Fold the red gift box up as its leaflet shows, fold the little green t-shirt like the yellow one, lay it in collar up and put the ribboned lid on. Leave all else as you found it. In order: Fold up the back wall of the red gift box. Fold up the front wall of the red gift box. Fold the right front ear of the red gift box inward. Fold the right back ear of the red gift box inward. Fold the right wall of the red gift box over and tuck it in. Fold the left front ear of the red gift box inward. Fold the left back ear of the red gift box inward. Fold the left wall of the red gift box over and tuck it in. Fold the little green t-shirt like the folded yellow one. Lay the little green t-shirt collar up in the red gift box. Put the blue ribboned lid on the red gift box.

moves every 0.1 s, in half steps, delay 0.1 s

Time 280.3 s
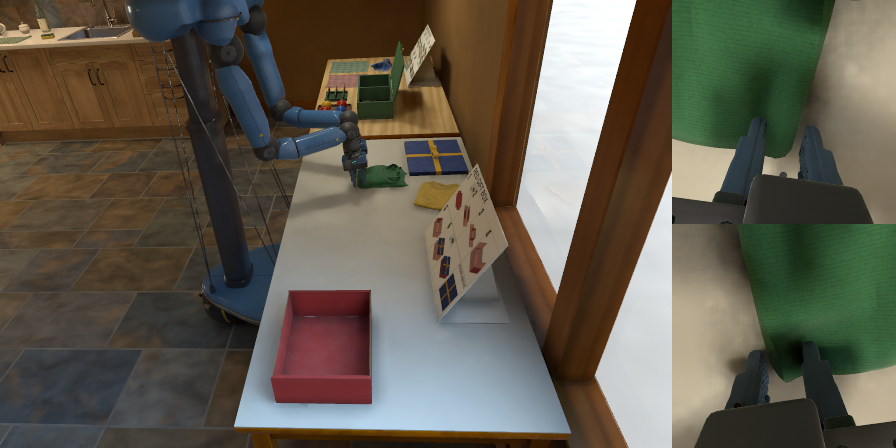C534 R508740674516599499599484495030e425680646 L510740703516599499401516505030e429680738

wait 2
R501504498500500500496 L500504500500500500496
R503504500500500500491 L503504500500500500492
R503502500 L503504500
R503502500502500501487 L504504501502500501487
R504504498
R503504500499500502494 L503504500500500503494
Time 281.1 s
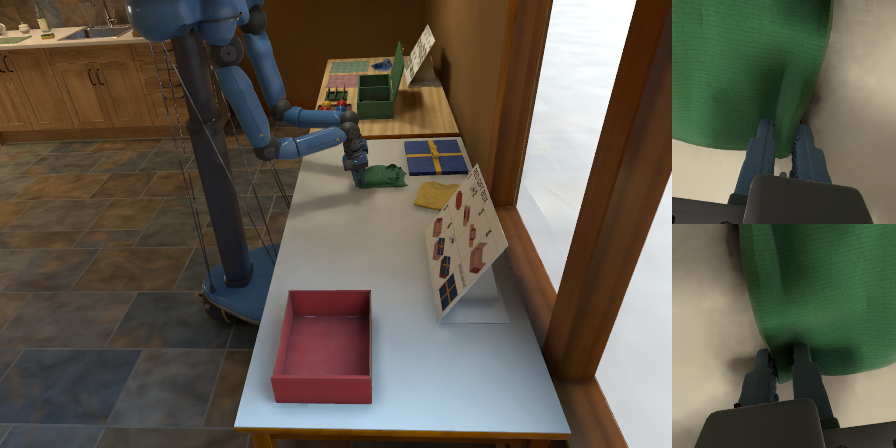C534 R509740674516599499599484494017e425680646 L511740703516599499401516505018e429680738

R503504500
R503504500502500501496 L504506501500500500495
R504504498502500501500
R504506498500500500496 L503508503502500501497
L503506503
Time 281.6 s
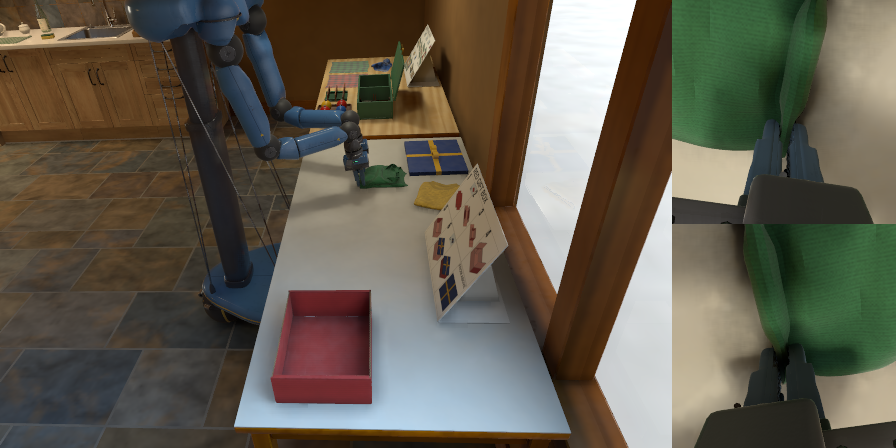C534 R510740674516599499599484494006e426680646 L511739702516599499401516505007e430680738

R504504498 L503506503
R506504500 L503506503
L503506503
L503506503
hold
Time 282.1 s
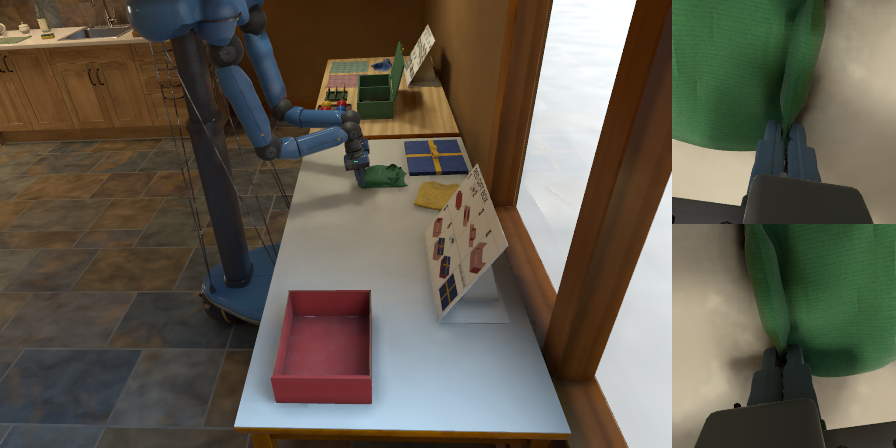C534 R510740674516599499598484495006e426680646 L512739702516599499401516505007e431680737

hold
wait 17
R503494500 L502496501
R503484500 L500486503
R503478500 L500480503
R501474498499500502490 L500476500
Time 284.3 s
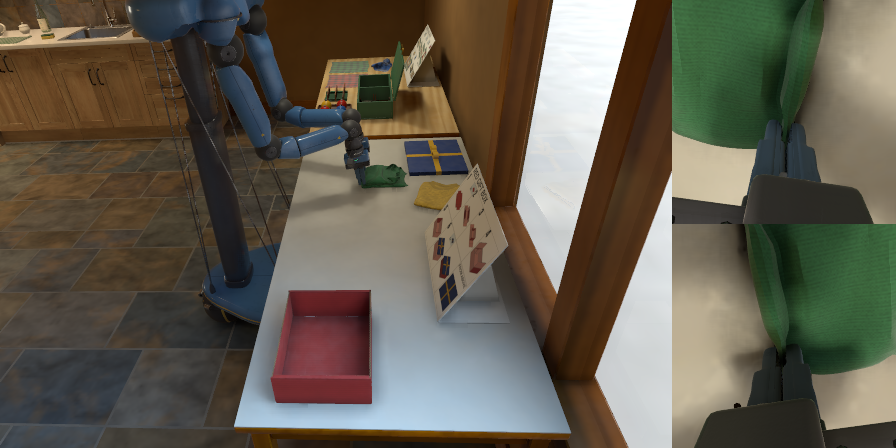C534 R511737674516599499599484495006e426680646 L512737702516599499401516505006e431680737

R498472499 L500472500
R500470500500500500500 L500470500
R499470502 L499470502
R500468500 L499468502
R498464499 L500464500
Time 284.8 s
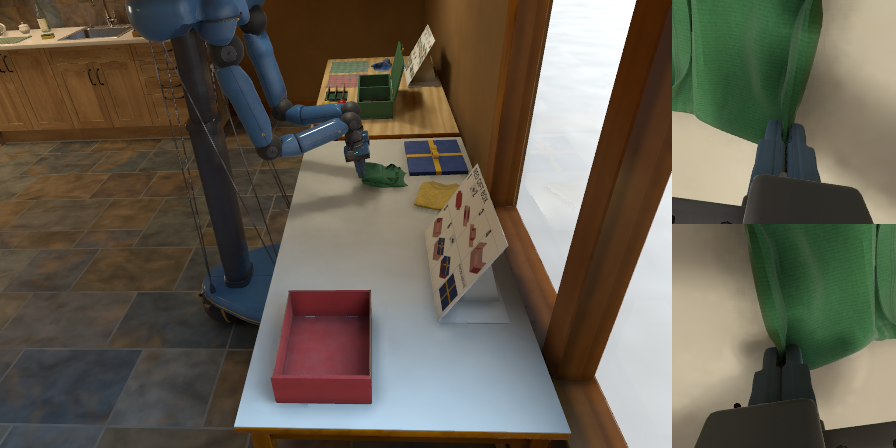C534 R511729674516599499599484495005e427680646 L512730703516599499401516505006e431680737

R497462500 L498462499500500500490
R497462500 L497462500
R497462500 L497460500
R496462499500500497500 L497460500500500497500
R496462499 L497464500
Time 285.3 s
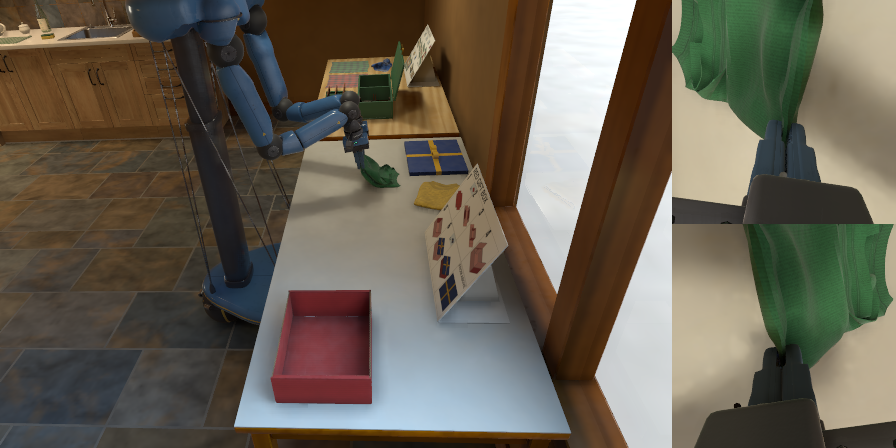C534 R510719674516599499599484495005e428679647 L512719702516599499401516505005e432680737

R496466499 L494466500
R497468500 L496466499
R497470500 L497470500500500497500
R497472500500500497500 L496474502
R494472500 L494474500
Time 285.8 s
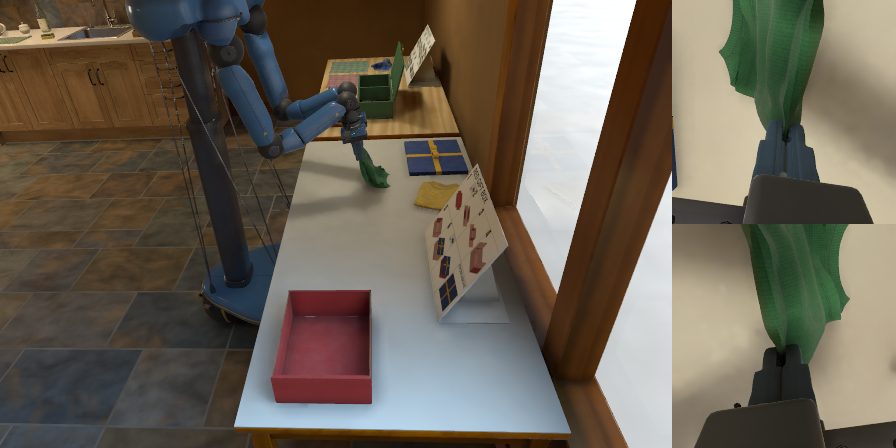C534 R509710674517598499598483495005e429679647 L511710703518598499402518505005e433679736

R493474499500500497500 L494472500500500497500
R494474500 L494474500
R494476500500500497500 L493476502500500497500
R494476500500502494500 L494478500501500496500
R492478501 L492478501501500496500
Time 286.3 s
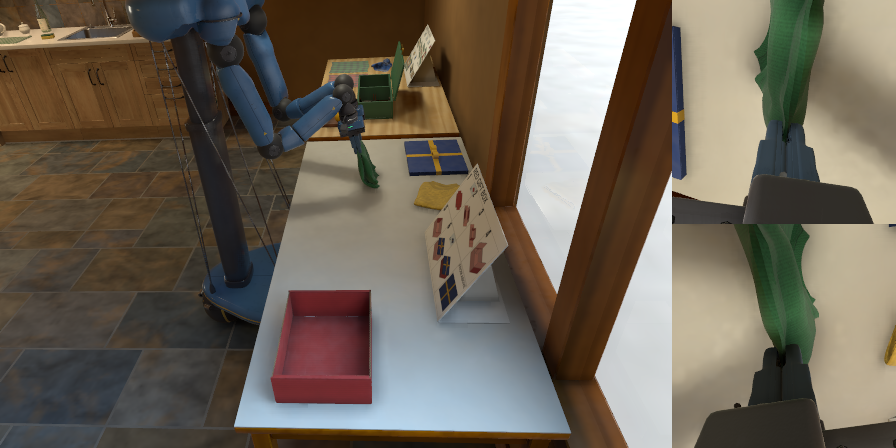C534 R508703674521598499598479495005e428679648 L509703703521598499402521505005e433679736

R492480501500500497500 L492478501500500494500
R492480501500500494500 L492480501
R492482501500500494500 L492482501501500496500
R493484499500500494500 L493484499500500494500
R496490499 L496490499
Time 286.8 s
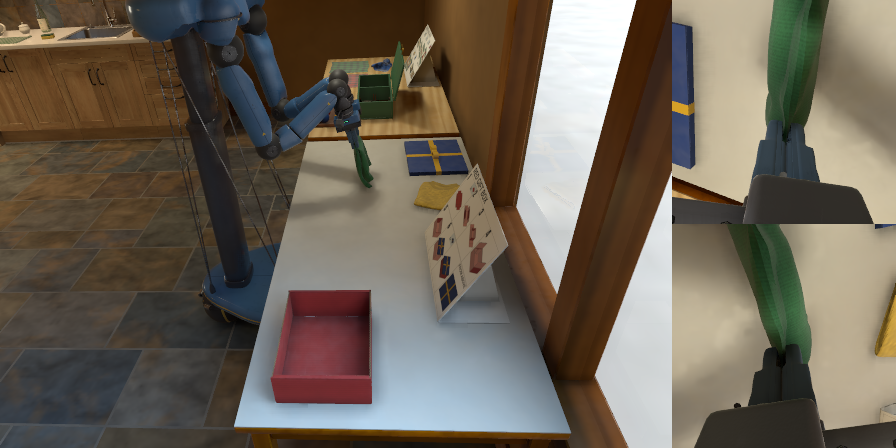C534 R506697674525597499597475494005e427680647 L507697703525597499403525505005e431680736

R497496500
hold
hold
hold
hold
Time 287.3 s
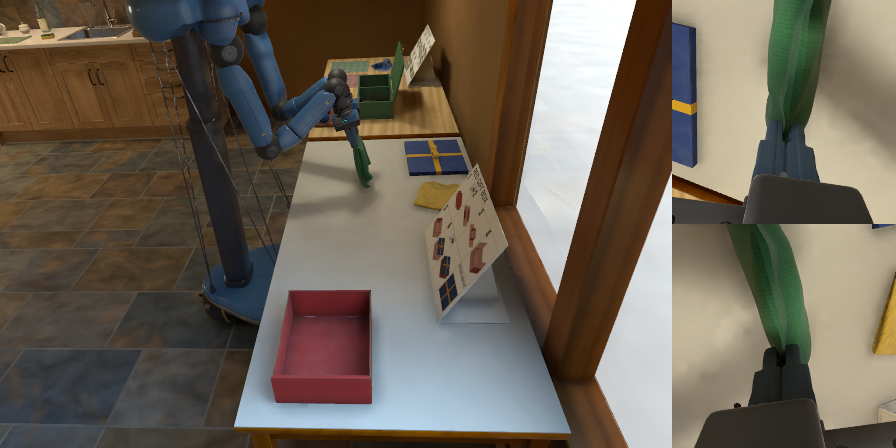C534 R505697674526597499596474494005e426680647 L507697703526597498404526505005e431680736

hold
L500498500
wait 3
R500498500
R500492500e500492500 L500492500e500494500
R500480500e500480500 L500480500e500480500
R500466500e500466500 L500466500e500466500
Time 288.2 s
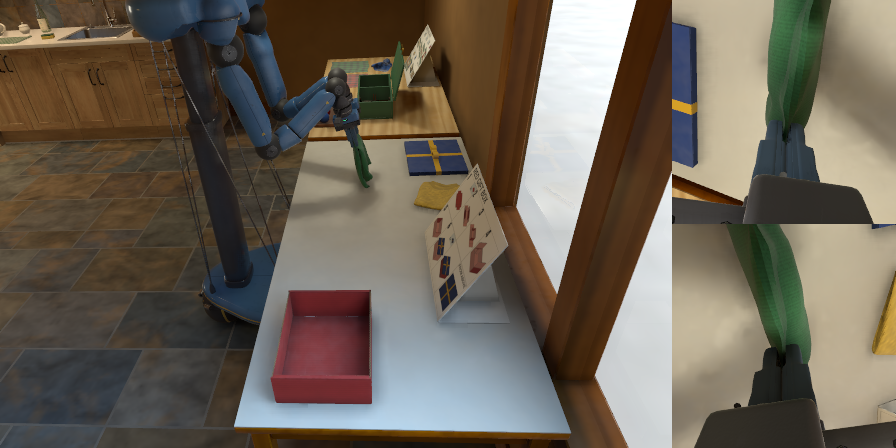C534 R505696674526597499596474494005e426679647 L507696703526597498404526505005e431679736

R498454499e502458501 L500454500e501458498
R498446499e506456502 L498446499e505456497
R500452500e504458501 L497452500e503458497
R500460500e500460500 L500460500e500460500
R500460500e500460500 L502460501e500460500
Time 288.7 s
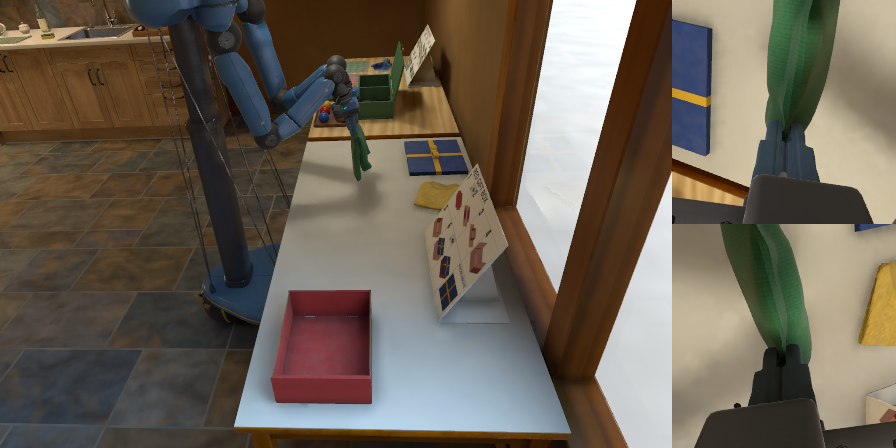C534 R505684674526597499596474494005e427668648 L507684703526597498404526505005e432669736

R500458500e500460500 L500458500e500460500
R500458500e500460500 L500458500e500460500
R497462500e500460500 L500462500e500460500
R497462500e498460499 L499462502e499460502
R500464500e498460499 L499464502e496460502
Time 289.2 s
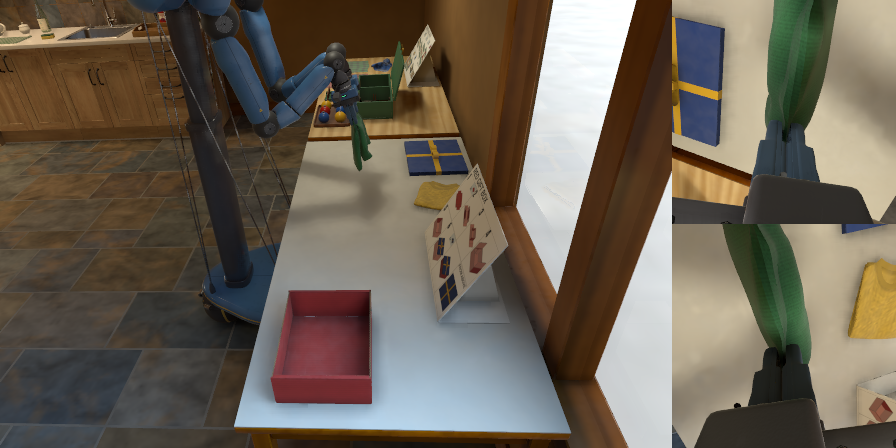C534 R505673674526597499596474494005e427657648 L507673703526597498404526505005e432658736

R500470500e494460498 L500470500e495460503
R500484500e494474498 L500484500e495474503
hold
hold
hold
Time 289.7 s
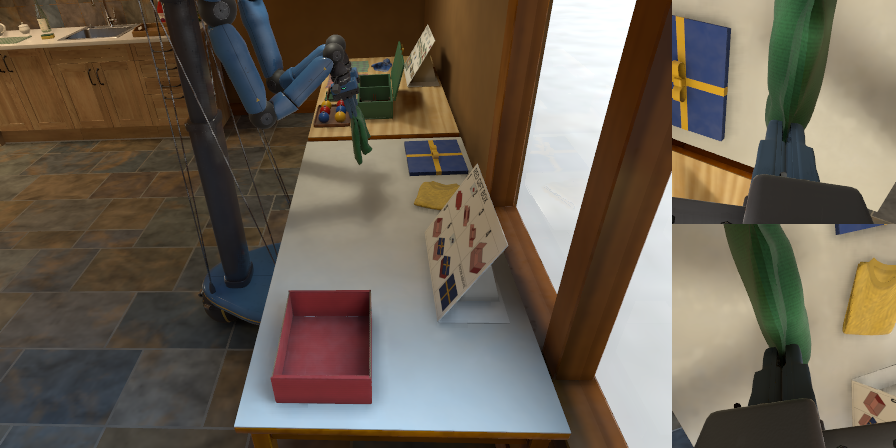C534 R505667674526597499596474494005e426649647 L507667703526597498404526505005e431650736

hold
hold
hold
hold
hold
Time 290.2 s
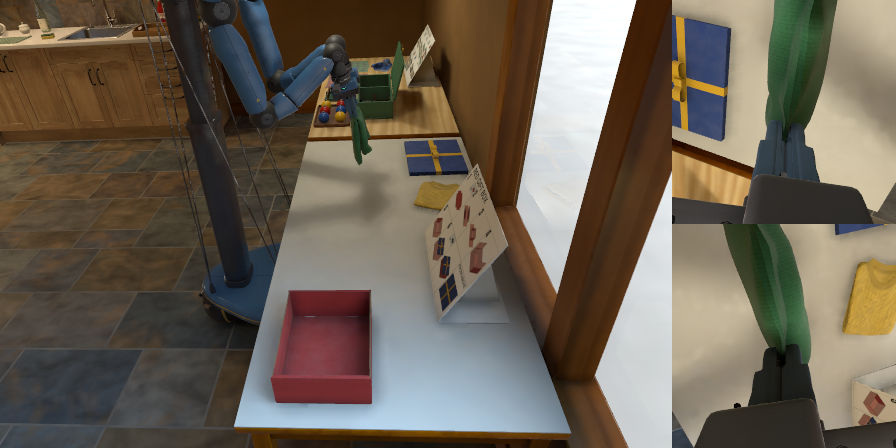C534 R505667674526597499596474494005e426650647 L507667703526597498404526505005e431650736

hold
hold
hold
hold
hold
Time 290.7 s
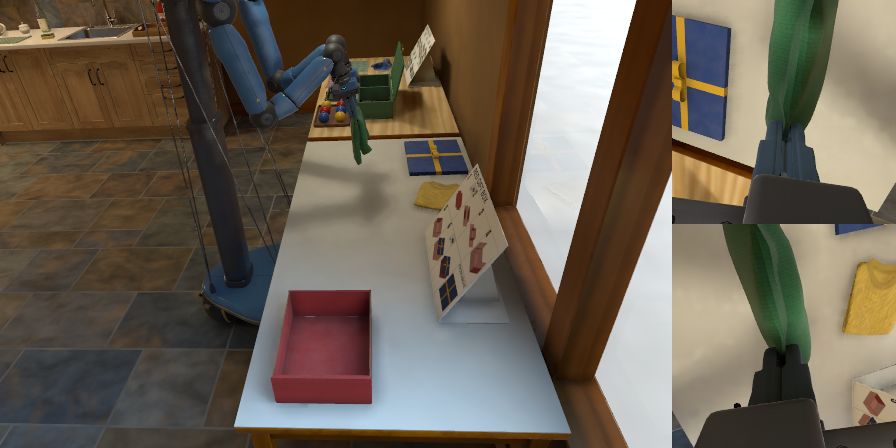C534 R505667674526597499596474494005e426650647 L507667703526597498404526505005e431650736

hold
hold
hold
R493496499500500497500 L493496499500500497500
R487492500500500494500 L487492500500500494500
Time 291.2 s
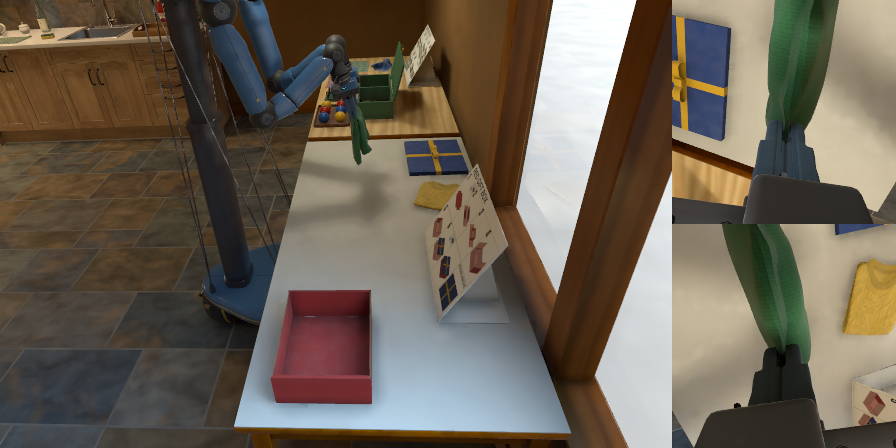C534 R505667674526597499596474494005e426650647 L507667703526597498404526505005e431650736

R486490501500500494500 L486490501501500493500
R484490500500500494500 L485490503501500493500
R486490498500500494500 L486492501500500494500
R487492500500500494500 L487492500500500494500
R489492501500500494500 L487490500500500494500
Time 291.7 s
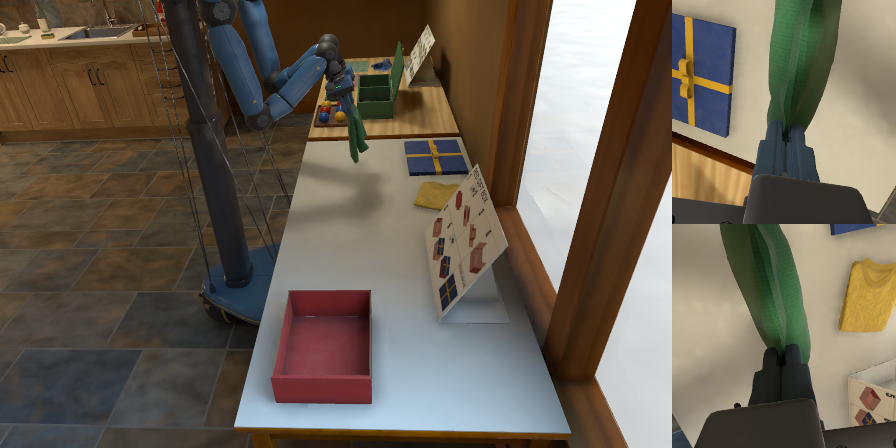C534 R501664674531595498595469495005e422651646 L503664703531595498405531505005e426651738

R489490501500500494500 L486490501501500493500
R486490501501500493500 L486492501501500493500
R484492500499500492500 L486492501500500494500
R484492500498500493500 L486492501500500494500
R487490500500500494500 L486490501500500494500
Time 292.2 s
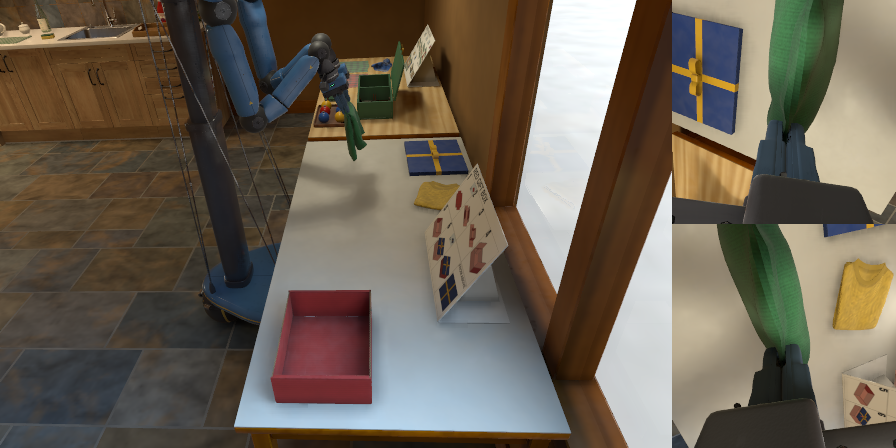C534 R498662674537593498593463495005e417651644 L500662703537593498407537505005e422652740

R493494499
hold
hold
hold
hold
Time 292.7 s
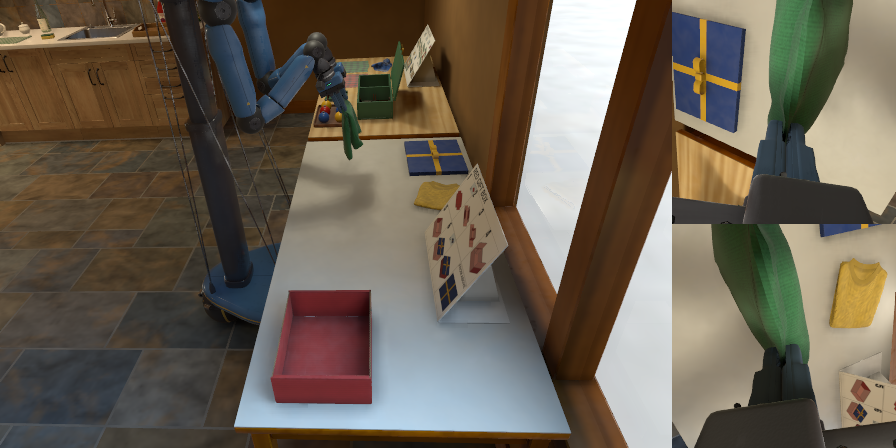C534 R496661674539592498592461495005e415652644 L498661703539592498408539505005e420652741

B500499500
B500497500
B500494500
B499491500
R500500497 B499487500
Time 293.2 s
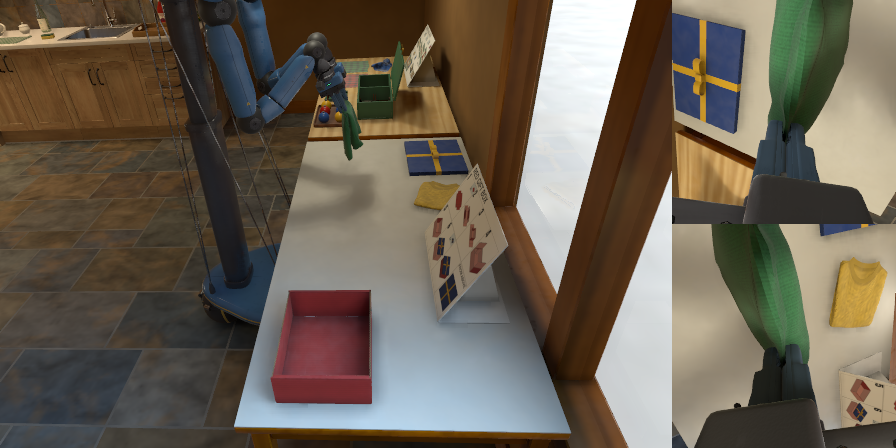C534 R496661673539592498592461495005e415652642 L498661702539592498408539505005e420652740

L498500496501500498500 B499483500
B499480500
L500498497 B498477501
B498474501
B498471500
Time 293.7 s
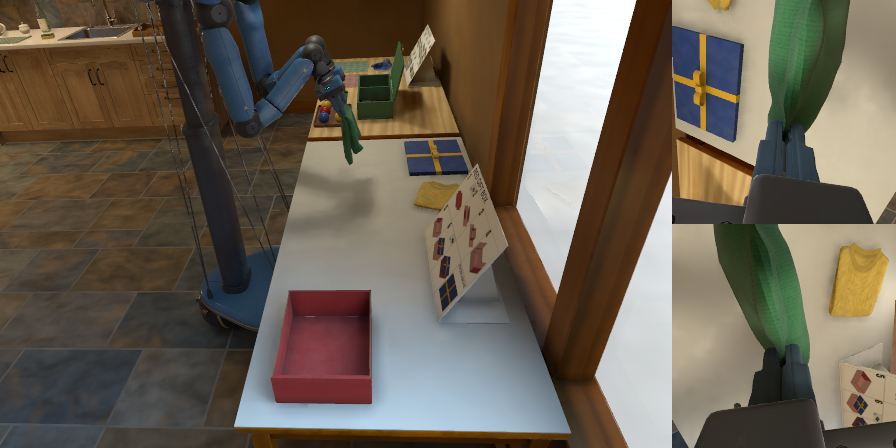C534 R495661664539592498592461495005e414652633 L496661692539592498408539505005e418652730

B498468500
B497465501
B497462501
B497459500
B497457500
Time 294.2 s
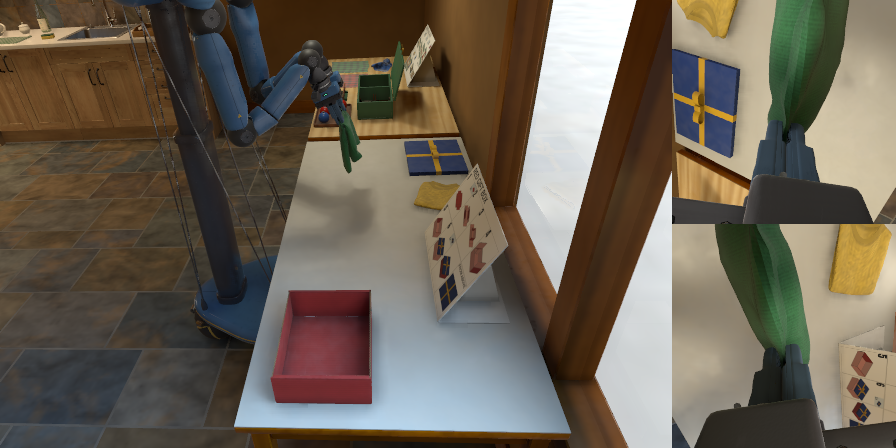C534 R493661646539592498592461495005e412652615 L494661674539592498408539505005e416652712

B497455501
B497453501
B496450501
B496449501
B496447501
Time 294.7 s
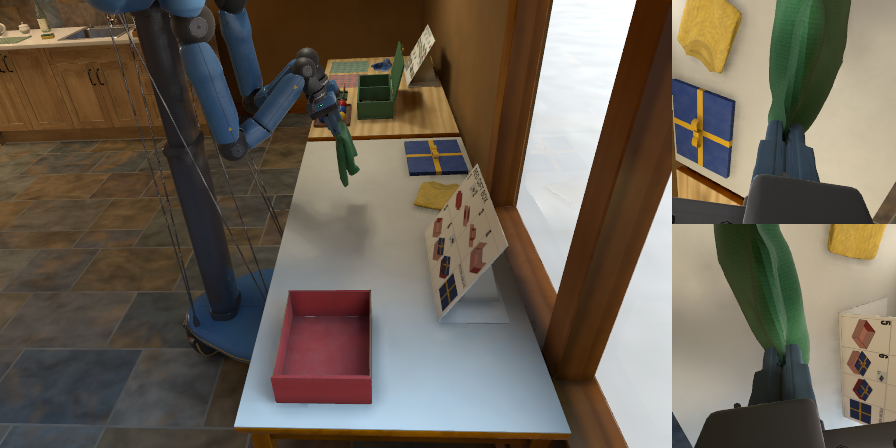C534 R490661621539592498592461496005e409652589 L491661649539592498408539505005e413652687

B496445500
B496444500
B496443501
B496442501
B496441501
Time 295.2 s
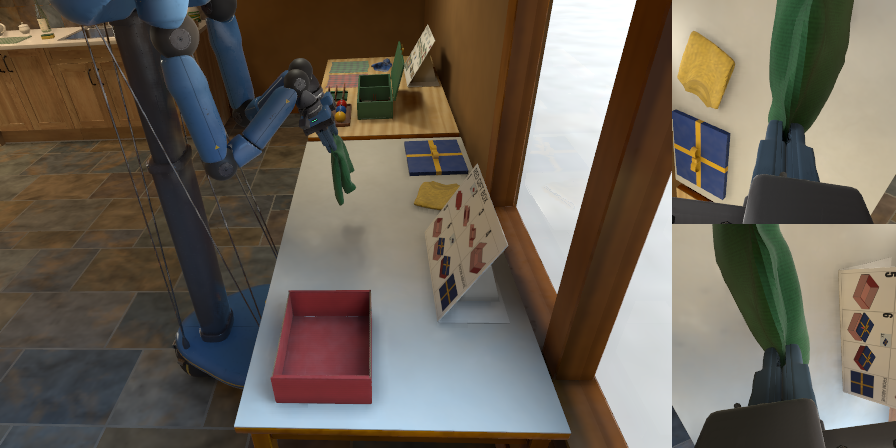C534 R486661590539592498592461496005e405652559 L487661619539592498408539505005e409652656

B496441501
B495440501
B495440501
B496441501
B496441501
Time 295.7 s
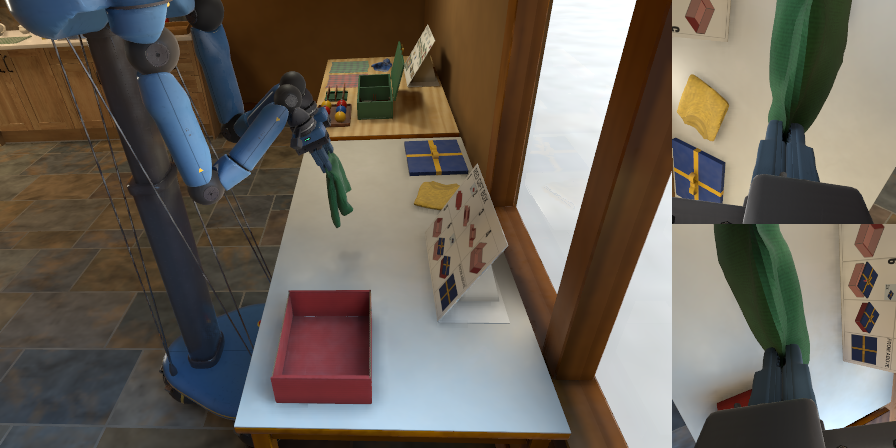C534 R482661558539592498592461496005e401652526 L483661586539592499408539504005e405652623

B496441501
B496441501
B496443501
B496444501
B496445501
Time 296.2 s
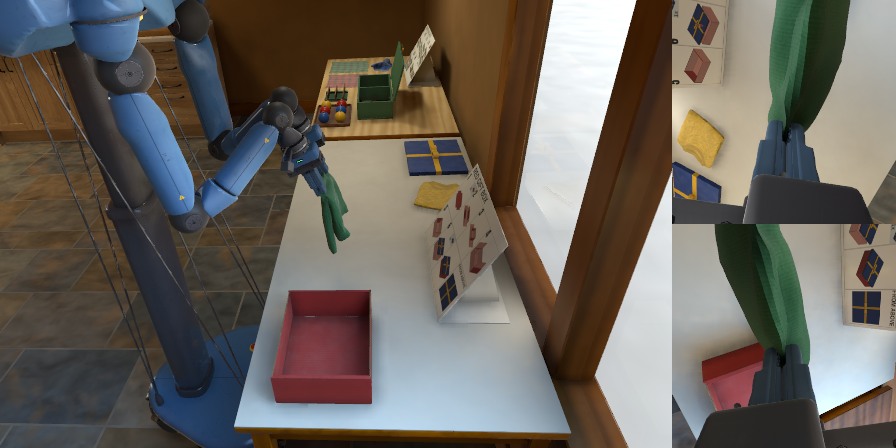C534 R478661525539592499592461496005e398652494 L479661554539592499408539504005e401652591

B496446500
B496448500
B496450501
B496451501
B497454501
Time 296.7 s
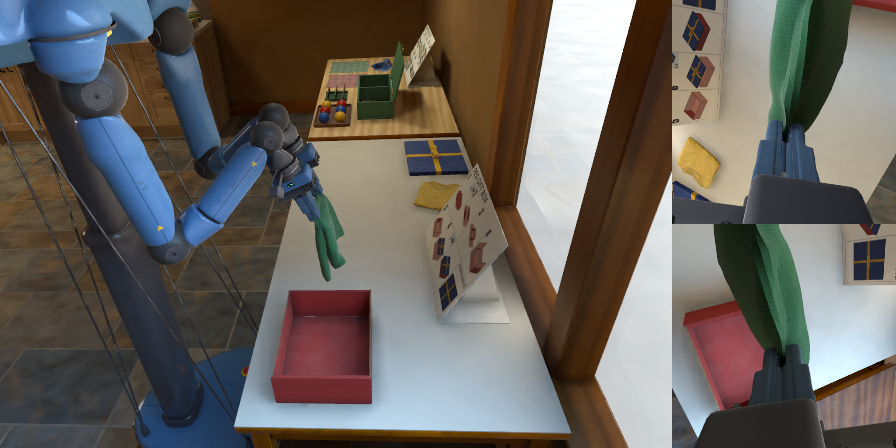C534 R475661496539592499592461497005e394652464 L476661525539592499408539504005e397652562

B497456501
B497458501
B497461500
B497464500
B498467500
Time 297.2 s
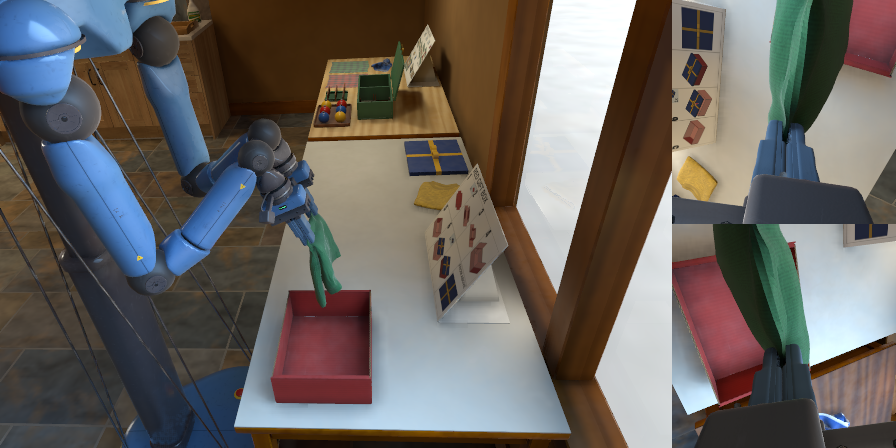C534 R472661473539592499592461497005e392652440 L473661501539592499408539504005e395652538

B498469501
B498473501
B498476500
B498479500
B499482500
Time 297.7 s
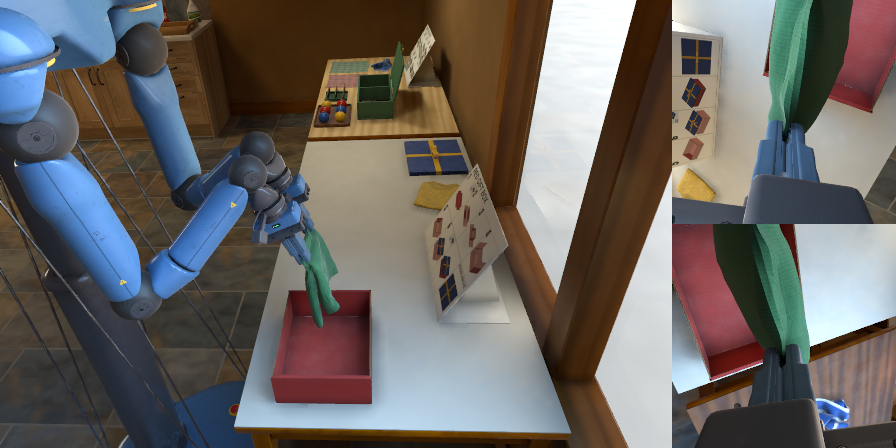C534 R470661456539592499592461497005e390652424 L471661485539592499408539504005e393652522

B499486500
B499489500
B499492501
B500496500
hold
